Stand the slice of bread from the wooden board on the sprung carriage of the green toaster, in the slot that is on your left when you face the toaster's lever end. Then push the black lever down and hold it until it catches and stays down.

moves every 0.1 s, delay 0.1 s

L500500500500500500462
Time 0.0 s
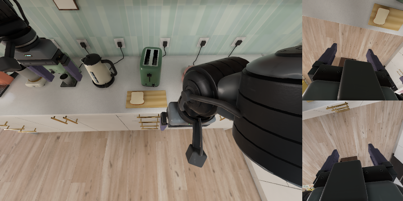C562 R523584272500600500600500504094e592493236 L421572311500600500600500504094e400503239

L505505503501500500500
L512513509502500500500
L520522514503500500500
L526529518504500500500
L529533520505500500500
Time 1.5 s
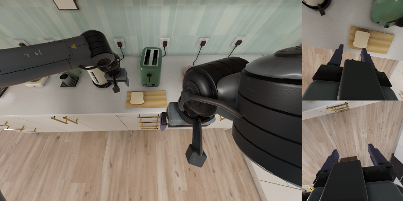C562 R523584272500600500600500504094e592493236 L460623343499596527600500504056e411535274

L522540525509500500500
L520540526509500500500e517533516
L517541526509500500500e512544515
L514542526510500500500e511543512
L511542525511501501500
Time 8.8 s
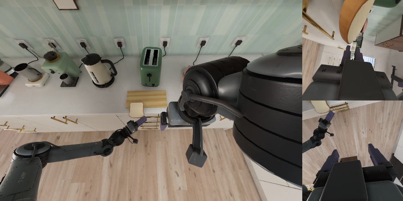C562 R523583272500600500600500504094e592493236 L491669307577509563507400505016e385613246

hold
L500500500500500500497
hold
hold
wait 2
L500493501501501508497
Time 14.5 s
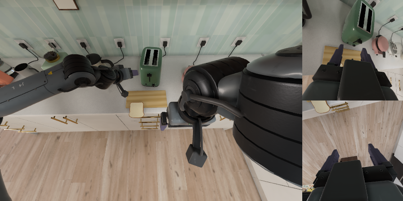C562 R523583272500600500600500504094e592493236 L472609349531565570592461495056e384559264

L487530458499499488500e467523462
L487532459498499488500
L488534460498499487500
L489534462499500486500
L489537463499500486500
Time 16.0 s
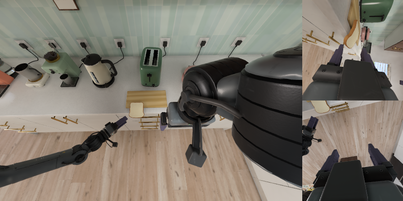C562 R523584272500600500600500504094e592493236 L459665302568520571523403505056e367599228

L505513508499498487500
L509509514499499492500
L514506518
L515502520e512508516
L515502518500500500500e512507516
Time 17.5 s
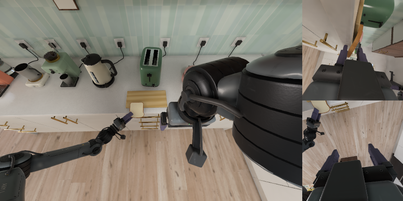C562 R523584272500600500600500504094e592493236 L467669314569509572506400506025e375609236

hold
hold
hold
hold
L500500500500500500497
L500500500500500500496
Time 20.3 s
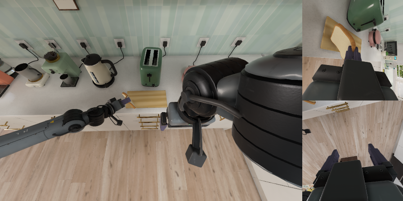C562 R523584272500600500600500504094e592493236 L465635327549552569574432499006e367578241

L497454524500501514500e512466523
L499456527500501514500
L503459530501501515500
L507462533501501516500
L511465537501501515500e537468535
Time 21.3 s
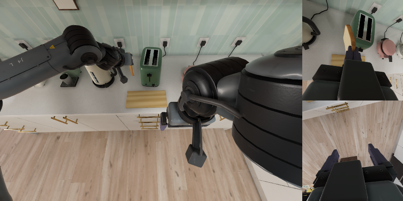C562 R523584272500600500600500504094e592493236 L473595367516570570599485493006e404545274

L524496546501501513500e563491520
L525500546502501510500e565496517
L525503545501500506500
L524506543
L520507535e559514503
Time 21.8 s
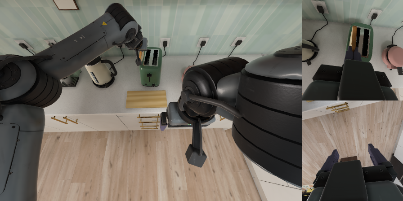C562 R523584272500600500600500504094e592493236 L486595393505572570600500492006e440545284

L514507526e551513498
L509506519
L507503513
L504501507
hold
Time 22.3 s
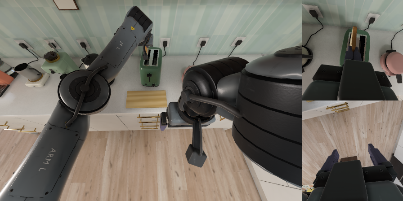C562 R523584272500600500600500504094e592493236 L492597401506571570600500492006e465554282

L499500502501500500500
L500500501
hold
hold
hold
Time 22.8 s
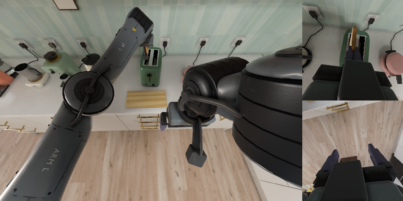C562 R523584272500600500600500504094e592493236 L492597402506571570600500492006e464553282

hold
hold
hold
hold
hold
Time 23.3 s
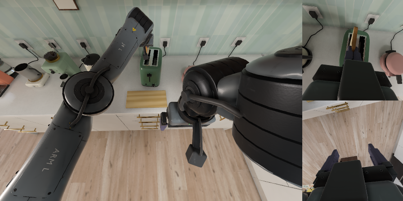C562 R523584272500600500600500504094e592493236 L492597402506571570600500492006e464553282

hold
hold
hold
hold
hold
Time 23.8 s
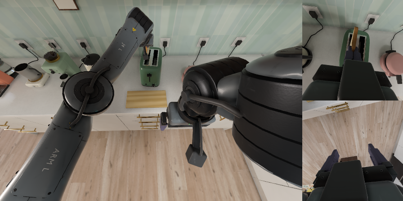C562 R523584272500600500600500504094e592493236 L492597402506571570600500492006e464553282

L501507500
L501515500500501500500
L501520500
L500523500
L500525500
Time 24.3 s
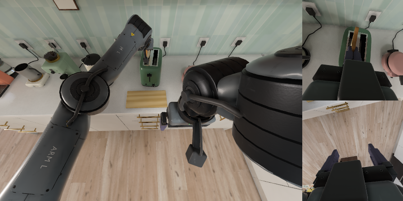C562 R523584272500600500600500504094e592493236 L492604402506571570600500491006e461555283

L499525500
L499525500
L500522500
L500518500
L499512501
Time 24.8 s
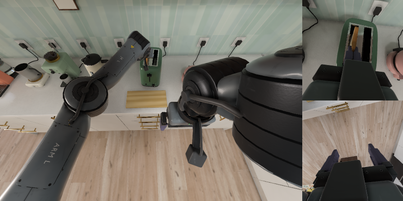C562 R523584272500600500600500504094e592493236 L492618402506571570600500491006e457562285

L499506500
L500502500
hold
hold
L500500500500500500521
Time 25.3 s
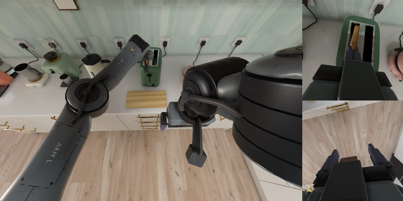C562 R523584272500600500600500504094e592493236 L492620402506571570600500491006e457563285

hold
hold
hold
hold
hold
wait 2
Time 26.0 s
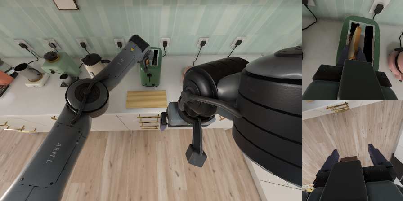C562 R523584272500600500600500504094e592493236 L492620402506571570600500491027e457563285

hold
hold
hold
L499497491
L500493480e462479504
L500491469501500500500e455479503
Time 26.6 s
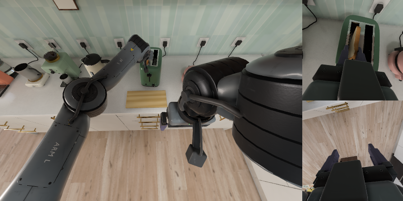C562 R523584272500600500600500504094e592493236 L491619399506571570600500491027e448559286

L504493458502500500500
L506496453503500499500
L508502454503500499500
L508511462504500500500e482499498
L506520476504500500500e492505500
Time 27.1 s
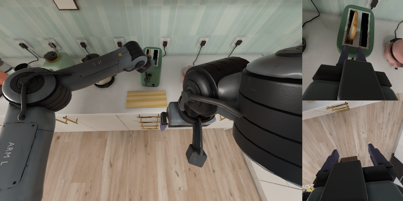C562 R523584272500600500600500504094e592493236 L495617376507567574600500491027e428554284

L504519488
L501510496501500500500
hold
hold
hold
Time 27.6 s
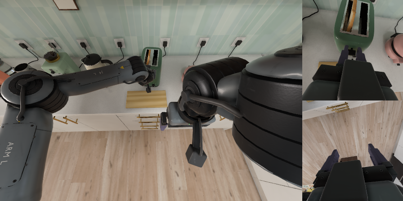C562 R523584272500600500600500504094e592493236 L496623371506564577600500491027e427556285

L500507500499499499486
L500515500
L501521500
L501524500e503511501
L500526499e503511501
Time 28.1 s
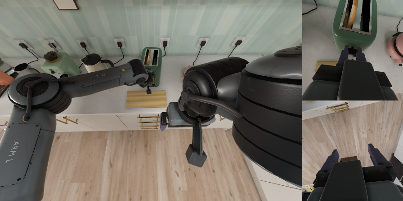C562 R523584272500600500600500504094e592493236 L496630371506565576600499492017e428561285

L500526499e503512501
L500526500
L500524500
L500519499
L500513499
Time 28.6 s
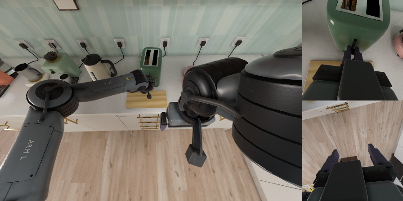C562 R523584272500600500600500504094e592493236 L496644371506565576600500492013e430568286

L500506501
hold
hold
hold
L497490487500500500540
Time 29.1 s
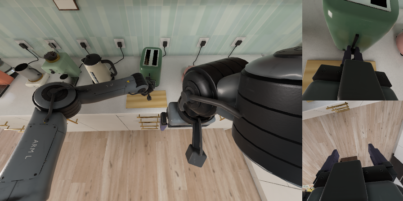C562 R523584272500600500600500504094e592493236 L496647371506565576600499492013e430569286

L493481474500500500540e481484496
L488477467500500500540e476480494
L485477463500500500540e473484494
L484480465500500500540e474486492
L486484472500500500540e481488494
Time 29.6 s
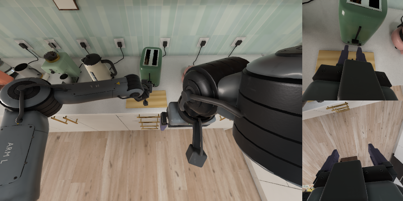C562 R523584272500600500600500504094e592493236 L491636355507564576600499492034e420562284

L492491484500500501528
hold
L500500500
hold
hold
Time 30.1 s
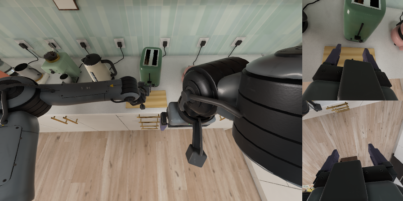C562 R523584272500600500600500504094e592493236 L488633349506564576600500492070e415558282

hold
hold
hold
hold
hold
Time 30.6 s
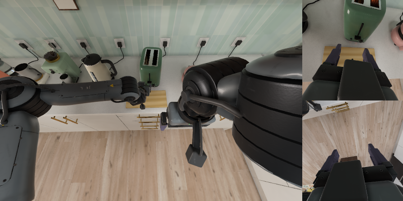C562 R523584272500600500600500504094e592493236 L488633349506564576600500492070e415558282

hold
hold
hold
hold
hold
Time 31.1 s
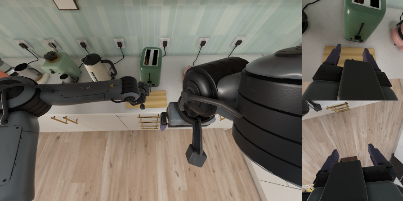C562 R523584272500600500600500504094e592493236 L488633349506564576600500492070e415558282

done
